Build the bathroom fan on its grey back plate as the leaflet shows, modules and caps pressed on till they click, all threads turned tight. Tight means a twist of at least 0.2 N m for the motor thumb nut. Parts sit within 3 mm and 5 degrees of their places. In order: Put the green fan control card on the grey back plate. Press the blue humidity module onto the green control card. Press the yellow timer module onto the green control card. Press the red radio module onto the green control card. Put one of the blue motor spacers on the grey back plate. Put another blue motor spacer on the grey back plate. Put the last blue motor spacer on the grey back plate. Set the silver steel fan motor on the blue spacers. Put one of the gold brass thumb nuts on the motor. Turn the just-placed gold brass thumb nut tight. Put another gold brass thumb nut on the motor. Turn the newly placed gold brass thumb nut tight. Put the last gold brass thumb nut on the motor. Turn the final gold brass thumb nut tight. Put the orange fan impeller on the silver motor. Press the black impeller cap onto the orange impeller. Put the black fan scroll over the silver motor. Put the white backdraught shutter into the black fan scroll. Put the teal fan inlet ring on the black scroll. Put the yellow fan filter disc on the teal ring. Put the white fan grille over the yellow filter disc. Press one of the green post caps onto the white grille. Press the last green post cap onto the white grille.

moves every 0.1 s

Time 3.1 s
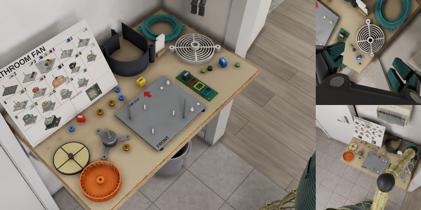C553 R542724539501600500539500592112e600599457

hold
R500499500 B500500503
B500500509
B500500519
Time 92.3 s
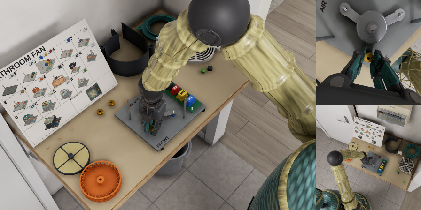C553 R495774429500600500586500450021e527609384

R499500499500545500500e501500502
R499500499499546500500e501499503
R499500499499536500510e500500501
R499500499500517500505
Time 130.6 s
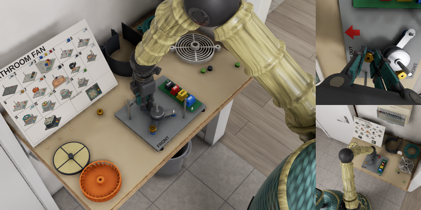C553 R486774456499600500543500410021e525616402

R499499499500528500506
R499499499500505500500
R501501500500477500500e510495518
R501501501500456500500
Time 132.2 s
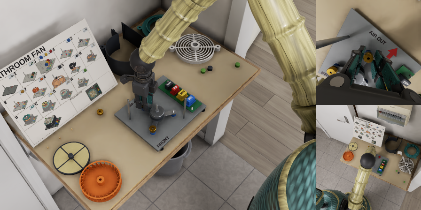C553 R486774456500600500531500595027e552616442

R500500500500446500500
R500500500500446500500
R500499499500446500500
R500499500500447500500
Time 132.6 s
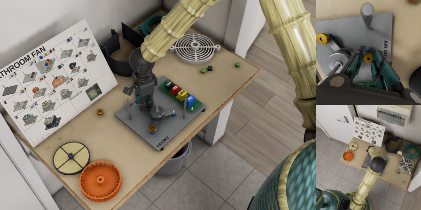C553 R486774456500600500450500587027e562622457

R501500500500446500500
R500501500500446501500e522523530
R500500500500446501500
R501500499500450500473
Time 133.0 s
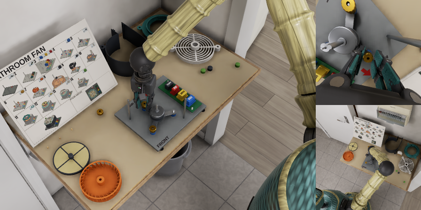C553 R486774456499600500402500522027e571632470

R500500499500470500500
R500500499500494500500
R500500499500522500500e495493493
R500500499500544500500
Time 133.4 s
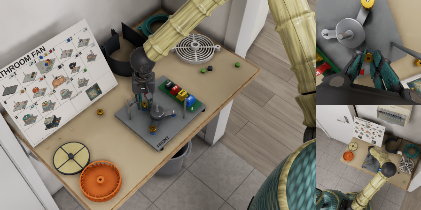C553 R486774457500600499400500510021e573633472

R500500499500553500500
R500500499500555500500e480479473
R500500499500555499500
R500500499500554499500
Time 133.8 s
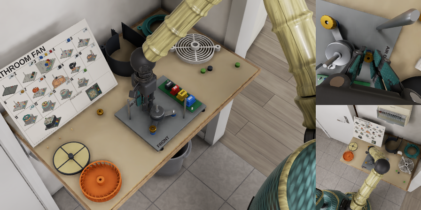C553 R486774456499600500439500580021e564624460

R500500499500554499500
R499500499499555499500
R499499499499555500500
R499499499500554500500e479489468
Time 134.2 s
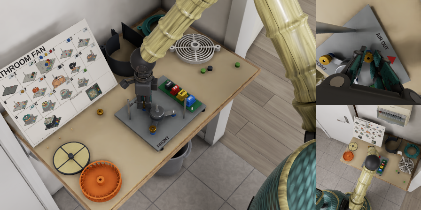C553 R486774456499600499519501598021e554617445

R499499499500554499500
R499499500499554500500
R499499500500554500500
R499499500500554500500
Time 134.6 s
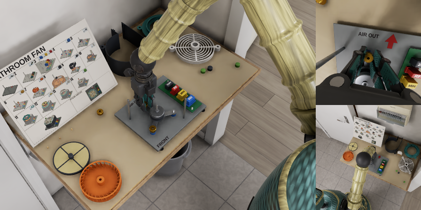C553 R486774456499600500585501553021e544614431

R499499499500554500500
R499499499500554500500
R499499500499554500500
R499499500499554500500e481502472
